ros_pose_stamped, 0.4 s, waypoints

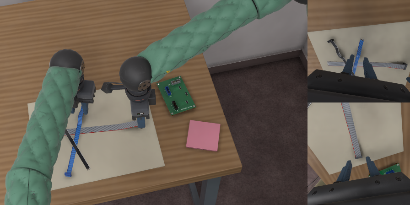R 732 -8 52, 0 0 -100, 75 -66 0, 43. L 881 95 51, 0 0 -100, -80 -60 0, 28. Camera 163 498 1308, 38 -38 -84, -73 -69 -2
right_pose: {position: {x: 0.7321, y: -0.0079, z: 0.0517}, orientation: {x: 0.911, y: 0.413, z: -0.001, w: 0.002}}
right_gripper: {position: 0.0430}
left_pose: {position: {x: 0.8813, y: 0.0954, z: 0.0508}, orientation: {x: 0.896, y: -0.444, z: -0.001, w: 0.001}}
left_gripper: {position: 0.0281}

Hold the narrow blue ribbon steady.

right_pose: {position: {x: 0.7317, y: -0.0071, z: 0.0431}, orientation: {x: 0.911, y: 0.413, z: -0.001, w: 0.002}}
right_gripper: {position: 0.0390}
left_pose: {position: {x: 0.8816, y: 0.0952, z: 0.0452}, orientation: {x: 0.896, y: -0.443, z: 0.001, w: 0.003}}
left_gripper: {position: 0.0241}
